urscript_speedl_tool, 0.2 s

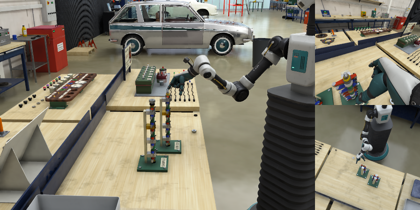R 89 519 1754, -40 87 -30, -60 0 80, 68, tips 15 -9 124, 15 103 124, 7 44 74, -10 40 66, -22 39 60. Base. Camera 1587, 0 32 95, 100 1 0

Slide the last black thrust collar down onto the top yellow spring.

speedl(in_tool([0.000, 0.000, 0.000, 0.00, 0.00, 0.00]), a=5)
rq_move(66)
set_thumb([0.000, 0.000, 0.000])
set_index([0.000, 0.000, 0.000])
set_middle([0.000, 0.000, 0.000])
set_ring([0.000, 0.000, 0.000])
set_little([0.000, 0.000, 0.000])
set_base([0.000, 0.000, 0.00])
